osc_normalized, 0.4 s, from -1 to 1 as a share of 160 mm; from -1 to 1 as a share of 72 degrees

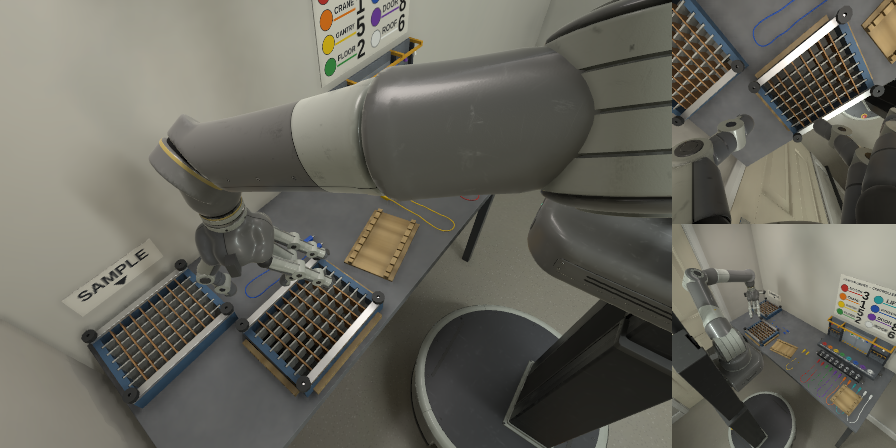R 505 419 1019, 0 0 -100, -69 -73 0, 75, tips 0 -50 176, 30 123 159, 0 48 178, -30 124 157. Base. Camera 165 565 1556, 43 -47 -77, -79 -61 -7

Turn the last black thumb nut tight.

done
